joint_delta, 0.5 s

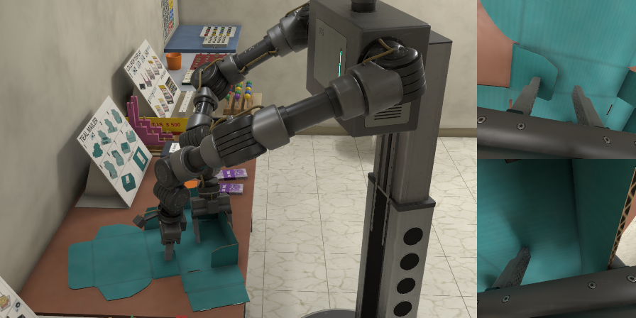R joints 60 16 -102 83 -47 -15 56, 445 -35 17, -1 34 -94, -100 -3 0, 85. L joints 74 2 -120 57 -41 3 -28, 590 35 49, 11 -23 -97, 2 -97 24, 51. Torso joints 869. Camera 680 1389 1006, -19 -87 -45, -98 22 -1

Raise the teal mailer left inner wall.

R496488498462493534489501 L585637509736423436550510 T499
